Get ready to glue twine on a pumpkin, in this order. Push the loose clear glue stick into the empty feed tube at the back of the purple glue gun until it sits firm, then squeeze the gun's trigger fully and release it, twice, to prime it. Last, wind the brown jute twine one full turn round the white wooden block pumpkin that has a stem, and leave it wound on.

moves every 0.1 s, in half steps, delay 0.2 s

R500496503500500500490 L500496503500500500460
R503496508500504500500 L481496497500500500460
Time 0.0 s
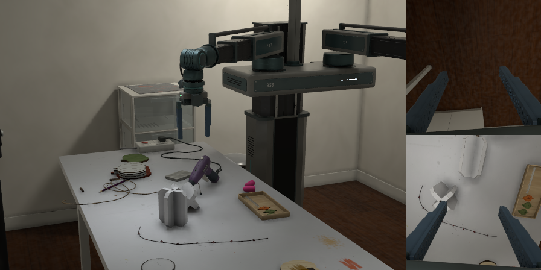C515 R491614675500600500592500538080e502551699 L709614677500600500593500537080e700551701

R507496517500512500500 L451496486500500500460
R509496526500522500500 L418496478
R512496535500528500500 L392496473500500500460
R513496539500532500500 L377496473500500500461
R513496539500532500500 L376496477
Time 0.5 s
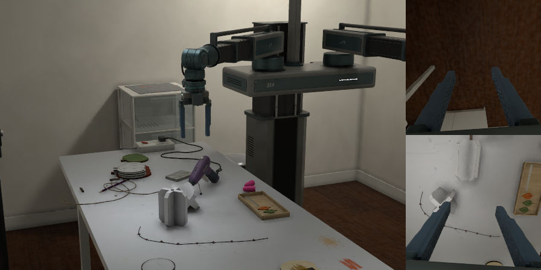C515 R493614680500600500597500524070e504551704 L692614672501600500593499537041e686551697

R515496537500532500500 L373496483499500501500
R515496537500530500500 L373496488
R513496539500530500500 L375496493
R513496539500532500500 L374496494
R516496539500532500500 L373496501
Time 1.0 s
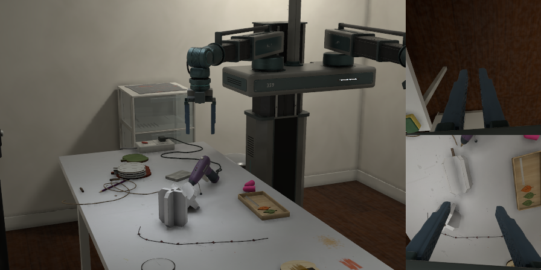C515 R496614690500600500600500495070e508551713 L658614667501600500593500537017e656551693

R516496539500530500500 L374496508
R515496537500530500500 L376496512
R515496537500532500500 L373496515
R516496539500532500500 L374496521
R515496540500532500500 L374496527
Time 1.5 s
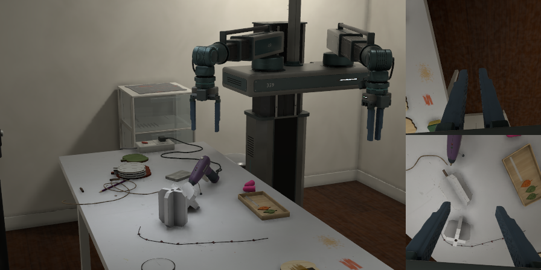C515 R500614699500600500595500468070e511551721 L626614668501600500593500537017e632551694

R515496540500532500500 L377496532
R516496539500532500500 L379496536
R518496537500530500500 L380496540
R516496539500532500500 L379496545
R515496537500532500500 L385496550501498501500
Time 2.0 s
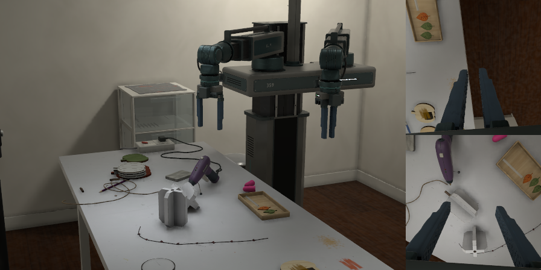C515 R504614709500600501581500441070e515551731 L592614676501600500593500537017e603551700

R518496537500530500500 L385496556
R518496537500530500500 L387496560
R516496539500532500500 L387496563
R516496539500532500500 L390496568
R518496537500532500500 L394496574
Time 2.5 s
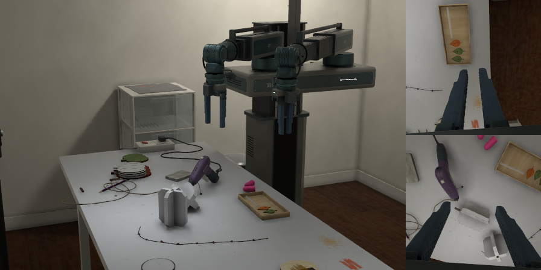C515 R508614719500600501558501418070e520551742 L557614692500600500593500538017e570551714

R514496532499526501500 L410496567
R511496523499520501500 L433496550
R508496515500512500500 L461498532
hold
hold
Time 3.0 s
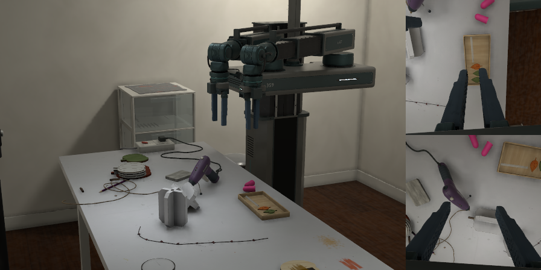C515 R511613726499600500539500408070e524551750 L536613707500600500593500538017e552551727

R500496503
R489496506500488500500 L501496501
R477496511500472500500
R463496518500458500500
R456496522500450500500
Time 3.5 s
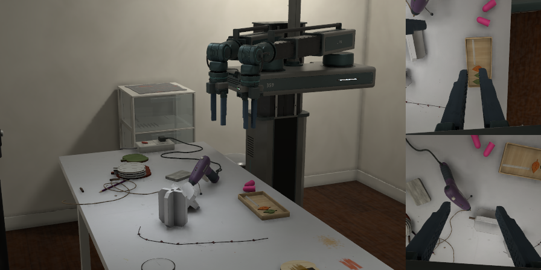C515 R509614728500600500547500412070e522551750 L536613708500600500593500538017e552551727

R453496525500446500500
R456496525500448500500
R464496522500458500500
R474496517499470501500
R486496509499484501500
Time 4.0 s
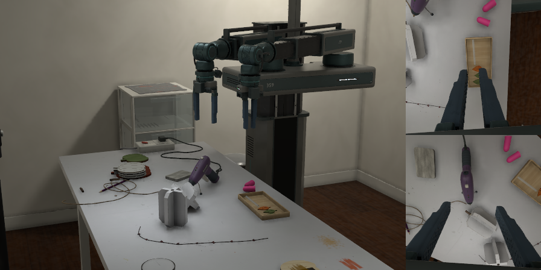C515 R497614733501600500581500442070e512551754 L536614707500600500593500538017e552551727

hold
R501496501501498501500
hold
hold
R501498501 L501498501
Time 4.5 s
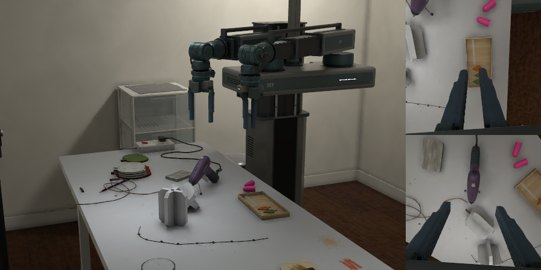C515 R495614734500600500586500448070e511551755 L536614707500600500593500538017e552551727

R501504501e499508499 L501504501e499508501
R501518501e499520499 L501518501e499520501
R501532501e497534500 L501532501e499534501
R501544501e497542500 L501544501e499542501
R501554501e497544500 L500554503e499544501
R501554501e499544499 L500554503e499544501
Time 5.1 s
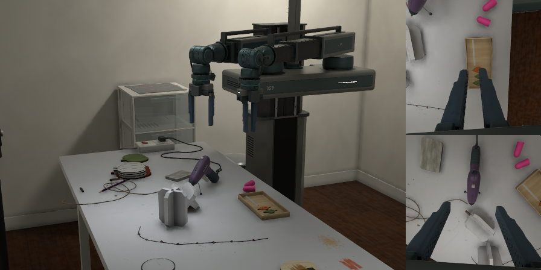C515 R495619734500600500585500448070e511557755 L536619707500600500593500538017e552557727

R501554501e499544499 L501554501e499544501
R501554501e499544501 L501554501e500544500
R501552501e499544501 L501554501e500544500
R501554501e499544501 L501554501e499544501
R501552501e499544501 L501552501e499544501
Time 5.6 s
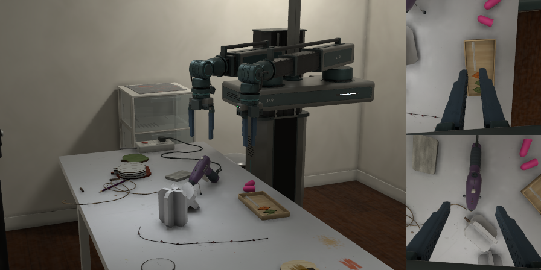C515 R495632734500600500585500448070e511570755 L536632708500600500593500538017e552570727

R501550501e499544501 L501550501e499544501
R501542501e499544501 L501542501e499544501
R501526501e499530501 L501526501e499530501
hold
hold
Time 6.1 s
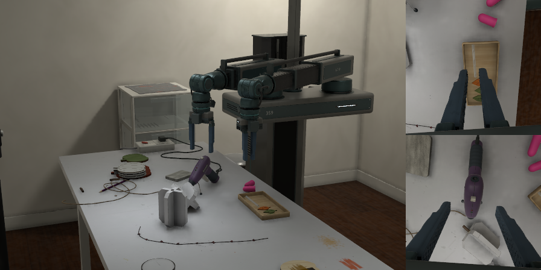C515 R495644734500600500585500448070e511581755 L536644707500600500593500538017e552581727

L499496504500502500500
L496498507500504500500
hold
L500498503
hold
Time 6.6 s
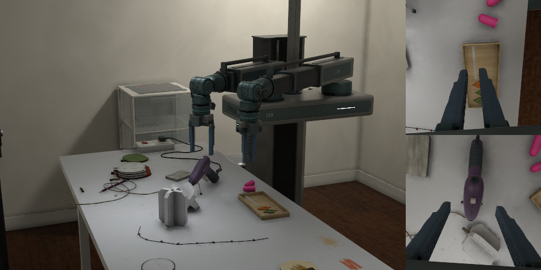C515 R495644734500600500585500448070e511581755 L535644708500600500593500536017e551581728

hold
R500502503 L501502501
R500514503e499516501 L501514501e499516501
R501530501e499532501 L501530501e499532501
R501544501e500542500 L501544501e499542501
R501554501e500546500 L500554503e499546501
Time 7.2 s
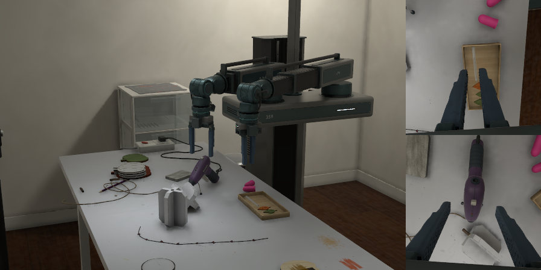C515 R495647734500600500585500448070e511585755 L535647708500600500593500536017e551585728

R501554501e500544500 L500554503e499544501
R501554501e500544500 L501554501e499544501
R501552501e500544500 L500554500e500544500
R501548501e500544500 L500548500e500544500
R501534501e500536500 L501534501e500536500
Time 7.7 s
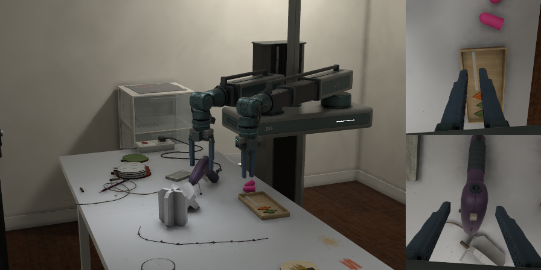C515 R495660734500600500585500448070e511597755 L535660708500600500593500536017e551597728

hold
hold
hold
hold
R501496501500500500460
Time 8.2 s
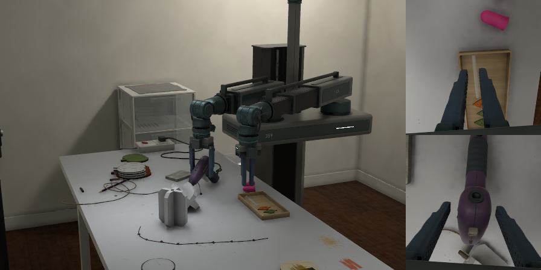C515 R495665734500600500585500448070e511602755 L535665708500600500593500536017e551602728

R501496501500500500460
R501496501500500500460
hold
R501496501500500500460
R501496501500500500460
R501496501500500500461
hold
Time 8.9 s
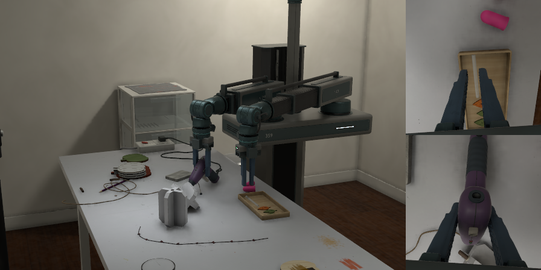C515 R495665734500600500585500448038e511602755 L535665708500600500593500536017e551602728

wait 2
R501494501 L501494501
R501482501e499486501 L501484501e499486501
R501468501e499470501 L501468501e499470501
R501456501e497460500 L501456501e499460501
R501456501e497460500 L501456501e499460501
R501468501e497472500 L501470501e499472501
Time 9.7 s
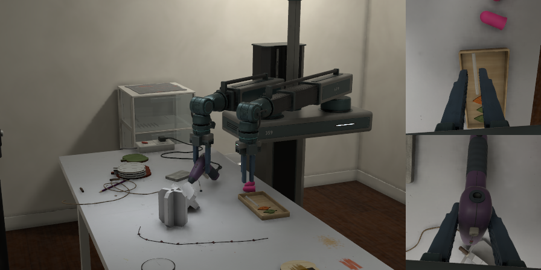C515 R495660734500600500585500448037e511597755 L535660708500600500593500536017e551597728

hold
hold
hold
hold
R503494503492504490500
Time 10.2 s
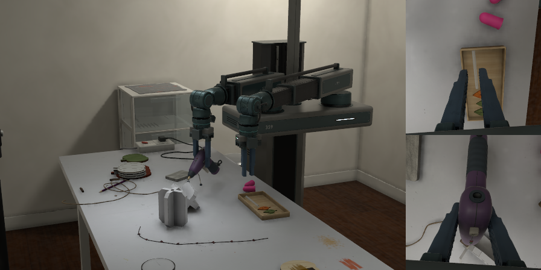C515 R495656734500600500585500448037e511593755 L535656708500600500593500536017e551593728

R506492503483508480500
R507486501476512470500 L500496503
R507476498470514468500
R503468497466516466500
R498458496463516469500
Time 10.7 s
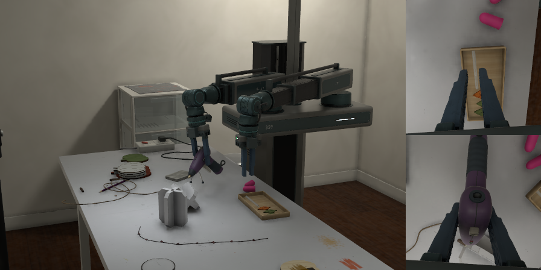C515 R496654734519597483578474443037e503593763 L535656708500600500593500536017e551593728

R491450495462514474500
R486442495460514475500
R479434497458516478500
R473426500455516481500
R469420507455516484500
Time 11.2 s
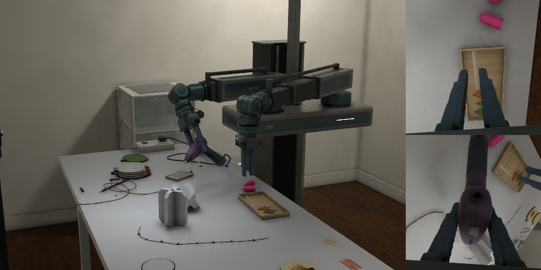C515 R493641733536576446559436451037e493593780 L535656708500600500593500536017e551593728

R465416512455516487500
R470428513463512491500
R477444511473510494500
R488468508486506498500
hold
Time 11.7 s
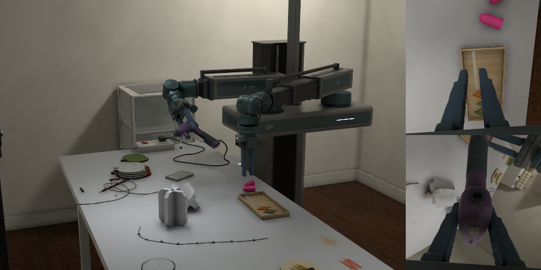C515 R484623735535547419546416471037e487593794 L535656708500600500593500536017e551593728

hold
hold
R501498501 L501500501
R501510501499500499500e497516500 L501512501e500516500
R501528501e497532500 L501530501e500532500
R501544501e499542499 L500546500e500542500
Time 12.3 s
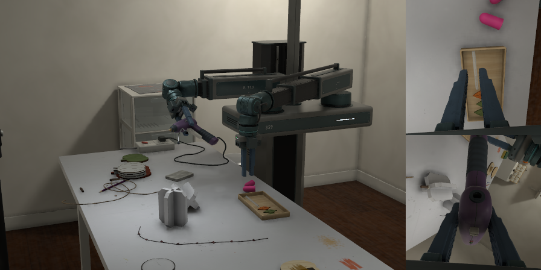C515 R484623736534545417546415473037e487594795 L535657708500600500593500536017e551594728

R501552501500500500500e500544497 L500552500e500544500
R501554501e501544496 L501556501e500544500
R501550501e500544497 L501554501e501544501
R501544501e500544500 L501552501e500544500
R501540501e499544501 L501548501e500544500
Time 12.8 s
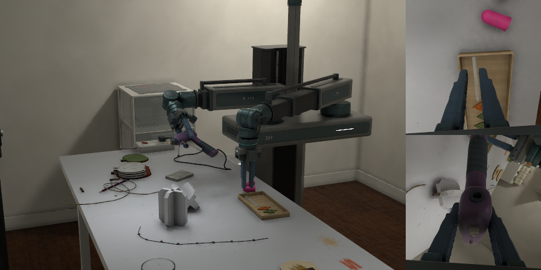C515 R484636736534547418546416471037e487607795 L535670708500600500593500536017e551607728

R501528501e497540503 L501538501e500540500
R501512501
hold
hold
L503496500500500500483
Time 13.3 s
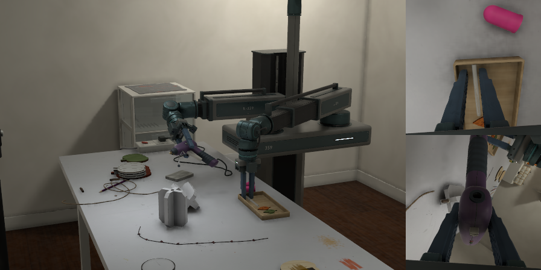C515 R484643736534545418546415473037e487614795 L535677708500600500593500536017e551614728

hold
L501498501
hold
hold
R501496501
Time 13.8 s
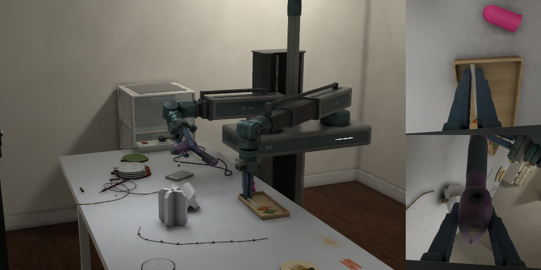C515 R484643736534545417546415473037e487614795 L535677708500600500593500536006e551614728

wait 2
R501492501 L500494500
R501480501e500484500 L500480500e499484501
R501462501e500466500 L501464501e500466503
R501448501e499458501 L503450503e500458503
R501440501e497456503 L501440501e500456503
R501440501e497456503 L501438501e499456501
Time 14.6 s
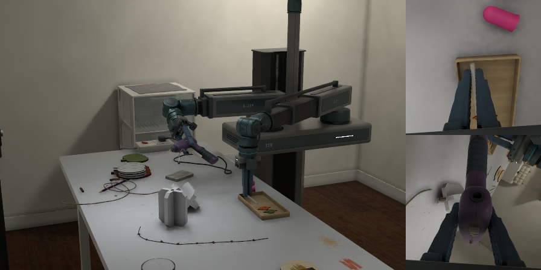C515 R484638736534545417545415473037e487608795 L535673708500600500593500536006e551608728

R501442501e499456501 L501438501e499456501
R501448501e500456500 L501442501e499456501
R501458501e500456497 L500452500e499456501
R501474501e500472497 L500468500e499472501
hold
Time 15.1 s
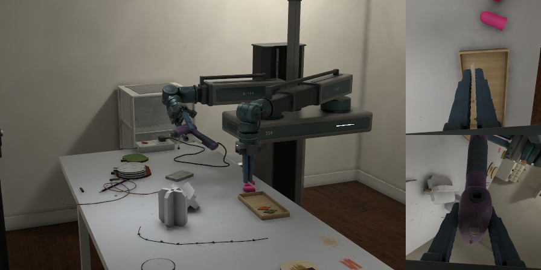C515 R484625736534544417545415474037e487596795 L535660708500600500593500536006e551596728

hold
hold
hold
R512504492503492505500 L496496510501506511500
R523514480505484512500 L488494519504512522500
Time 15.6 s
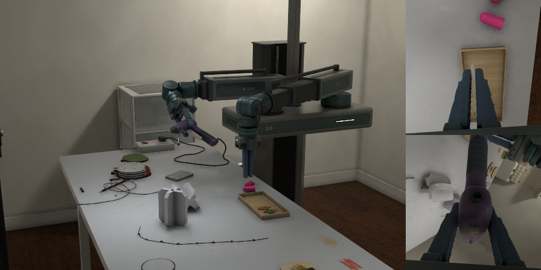C515 R484623736534545417546415473037e487595795 L535658708500600500593500536006e551595728

R532524470507476517500 L482490526506516535500
R535528467510472519500 L476482530507518544500
R530524473508474518500 L475472531504520547500
R523516480506482514500 L475462528501518547500
R512506492505490507500 L475454528498516547500
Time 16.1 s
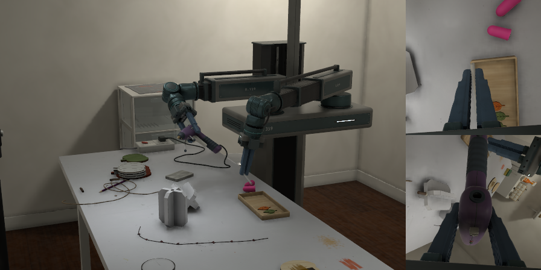C515 R490629730541553426559423477037e488595787 L531656713477597505594521526006e560595730

R504500498 L476448527495514547500
R501496501500500500500 L475442534493514547500
L474436544490512547500
L473434560490512544500
L473440572489514539500
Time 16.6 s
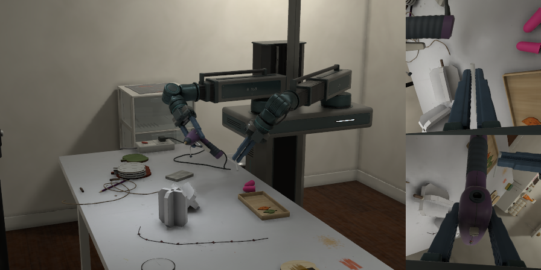C515 R493631727544558432566427481037e488595782 L523643722436576510577563510006e578595739

L472450582492514530500
L474464589494514522500
L477476592495514514500
L478482596496514510500
L480486595499514507500
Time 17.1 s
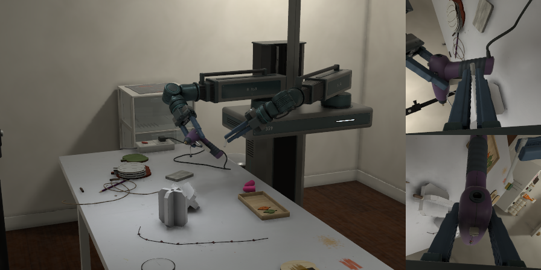C515 R492631727544558432566427481037e488595782 L515630743419556514556582496006e581595758

L477488592497514506500
L463488580497514506500
L453488565497512506500
L449492532
L456496504
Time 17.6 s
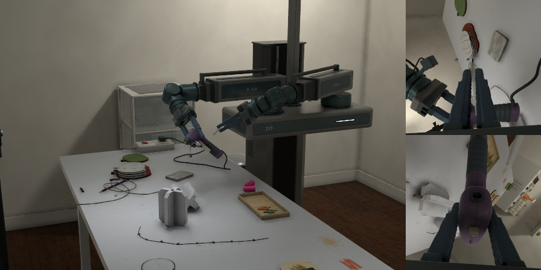C515 R492631727544558432566427481037e488595782 L507627767418552523550585487006e574595773

L476498494
L494496497
hold
hold
L501498501
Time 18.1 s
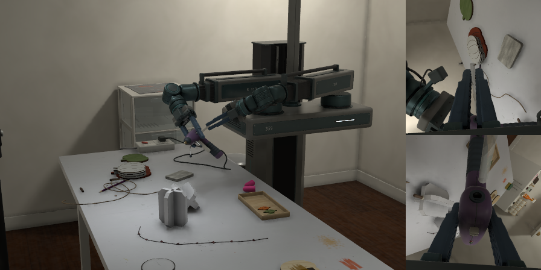C515 R492631727544558432566427481037e488595782 L500627769417551524549586486006e569595772

hold
hold
R503496503
L503496503
hold
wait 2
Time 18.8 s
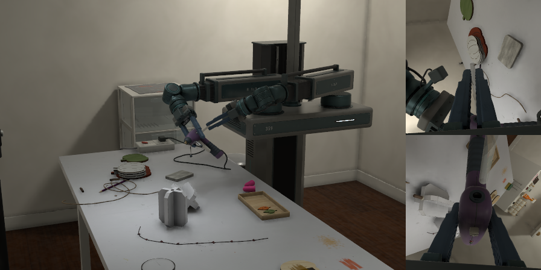C515 R493631727544558432566427481037e488595782 L500627769417551524549586486006e569595772

L497498489
L490498481
L492498485
hold
L501498501
hold
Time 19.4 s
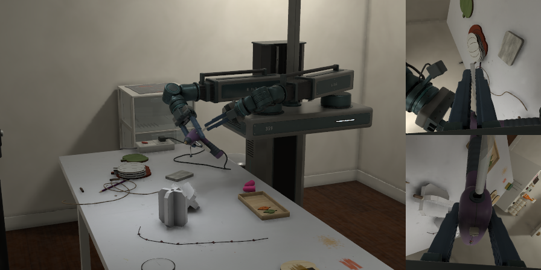C515 R493631727544558432566427481037e488595782 L498627766418551524549586486006e567595769

hold
L500498500
L500498497
hold
hold
L501498501
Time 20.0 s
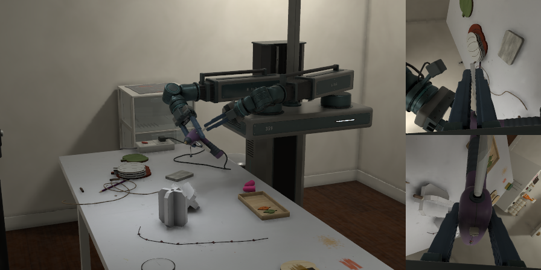C515 R493631727544558432566427481037e488595782 L498627766418552524550586485006e567595769

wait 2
L501498499
L500498497
L500498497
hold
L501496501
hold
L499496501
L500496500
L500496497
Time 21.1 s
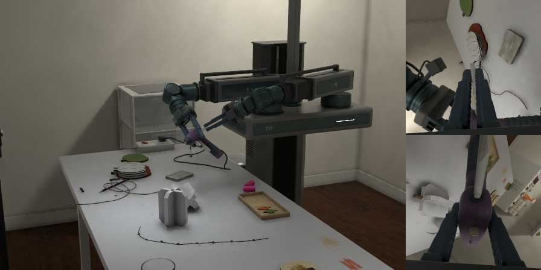C515 R493631727544558432566427480037e488595782 L497627765418551524549586486006e567595768

L500496494
L500498492
L500498492
hold
hold
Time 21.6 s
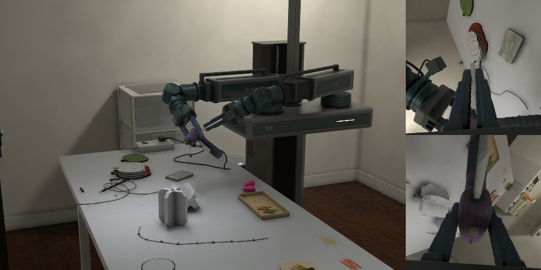C515 R493631727544558432566427481037e488595782 L497627764418551524549586486006e566595767

L500496500
hold
L501496499
L498496493
L498498485
L494498476
L493498472
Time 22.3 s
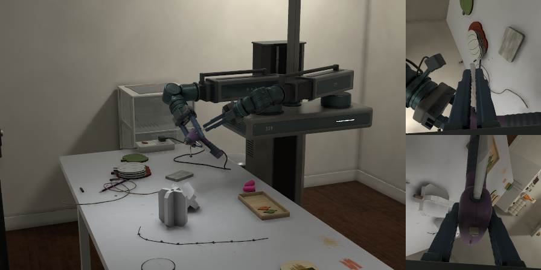C515 R493631727544558432566427480037e488595782 L496627762418551524549586486006e565595765

L493498469
L493496469
L493496469
L493498472500500500500
L494498476
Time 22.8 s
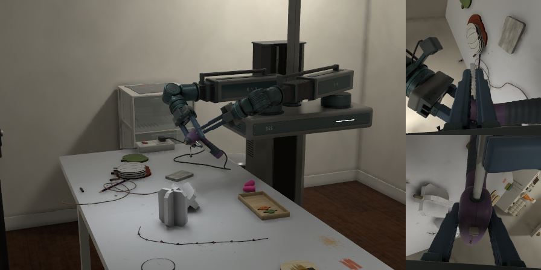C515 R493631727544558432566427481037e488595782 L494627755418551524549586486006e563595757

L496498483
L500498492
hold
L501496496
hold
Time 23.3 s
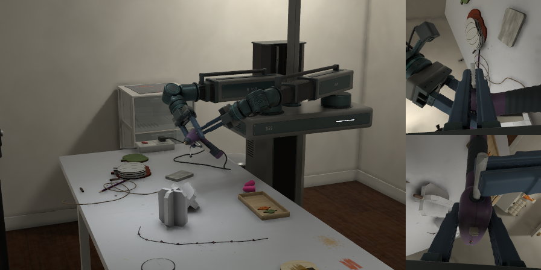C515 R492631727544558432566427480037e488595781 L493627750418552525549586485006e561595754

hold
L500498494
L500498492
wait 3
L500496494500498500524
hold
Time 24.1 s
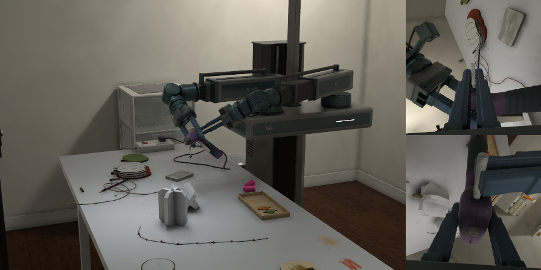C515 R492631726544558432566427480037e488595781 L493627750418552525549586485006e561595753

hold
hold
L501498501
hold
hold
hold
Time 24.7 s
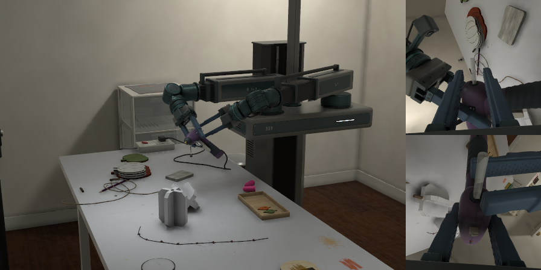C515 R493631727544558432566427481037e488595782 L493627749418552525550586485030e561595753

hold
hold
hold
L503496503
hold
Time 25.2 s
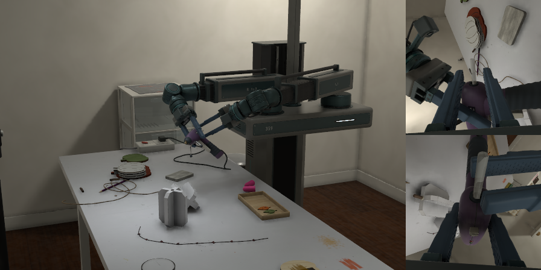C515 R493631727544558432566427481037e488595782 L493627749418552525550586485030e561595753

hold
hold
L519484493496502507500
L537474485492506515540
L546476482485512516540
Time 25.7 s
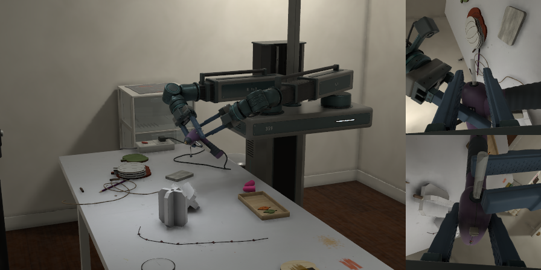C515 R493631727544558432566427481037e488595782 L494626749417550525548587484030e563595753

L541482481475516516540
L533492484471518511540
L526502486469518507540
L520508486466518505527
L516510488468518503500
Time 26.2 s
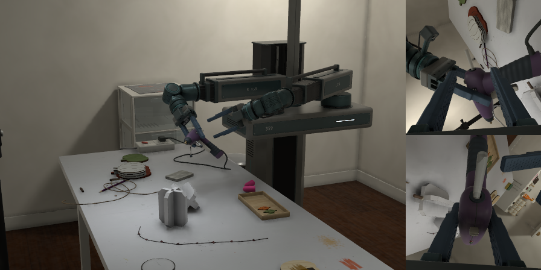C515 R493631727544558432566427481037e488595782 L504623744415546526533585459067e572595748

L516510488468518503500
L516512488468518503500
L516512488468518503500
L515510489468518503500
L514512488468518503500
